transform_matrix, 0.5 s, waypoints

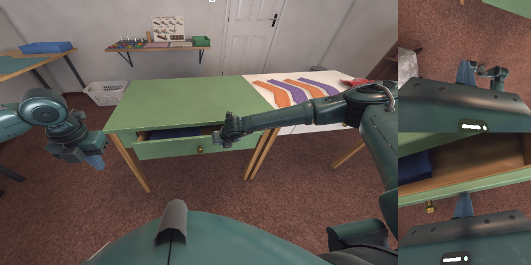R 525 -181 80, 47 -1 -88, -2 -100 1, 0. L 383 256 201, 1 0 -100, 0 -100 0, 0. Base. Head -9 43. Camera 110 -12 553, 72 -11 -68, -15 -99 0
right matrix: 0.880 -0.018 0.474 0.525 -0.013 -1.000 -0.013 -0.181 0.474 0.006 -0.880 0.080; gripper: 0.000
left matrix: 1.000 0.001 0.005 0.383 0.001 -1.000 -0.005 0.256 0.005 0.005 -1.000 0.201; gripper: 0.000
base: 0.000 0.000 0.000
head: -0.149 0.752

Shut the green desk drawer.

right matrix: 0.827 -0.013 0.562 0.565 -0.006 -1.000 -0.014 -0.181 0.562 0.008 -0.827 0.081
left matrix: 1.000 0.001 0.004 0.383 0.001 -1.000 -0.005 0.256 0.004 0.005 -1.000 0.201
